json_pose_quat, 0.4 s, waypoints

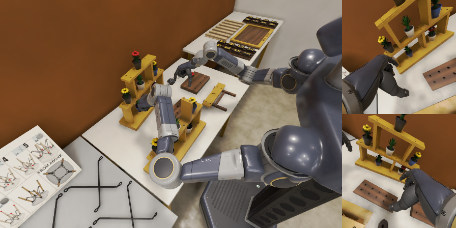R 589 -167 235, 1 21 -98, 100 -2 1, 56, tips 15 -2 124, 15 95 125, 7 43 74, -10 40 66, -21 39 60. L 629 79 201, 0 -14 -99, -100 5 0, 56, tips 15 2 124, 15 -95 125, 6 -44 74, -10 -40 66, -22 -39 60. Base. Camera 202 530 846, 37 -55 -74, -84 -54 -2
{"right": {"position": [0.589, -0.167, 0.235], "rotation": [0.071, -0.709, -0.697, -0.079], "gripper": 0.056, "thumb": [0.015, -0.002, 0.124], "index": [0.015, 0.095, 0.125], "middle": [0.007, 0.043, 0.074], "ring": [-0.010, 0.040, 0.066], "little": [-0.021, 0.039, 0.060]}, "left": {"position": [0.629, 0.079, 0.201], "rotation": [0.049, 0.688, -0.723, 0.049], "gripper": 0.056, "thumb": [0.015, 0.002, 0.124], "index": [0.015, -0.095, 0.125], "middle": [0.006, -0.044, 0.074], "ring": [-0.010, -0.040, 0.066], "little": [-0.022, -0.039, 0.060]}, "base": [0.000, 0.000, 0.000]}

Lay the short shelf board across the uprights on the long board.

{"right": {"position": [0.574, -0.316, 0.177], "rotation": [0.106, -0.705, -0.693, -0.109], "gripper": 0.057, "ring": [-0.010, 0.040, 0.065]}, "left": {"position": [0.595, -0.071, 0.204], "rotation": [0.067, 0.693, -0.715, 0.064], "little": [-0.021, -0.039, 0.060]}}
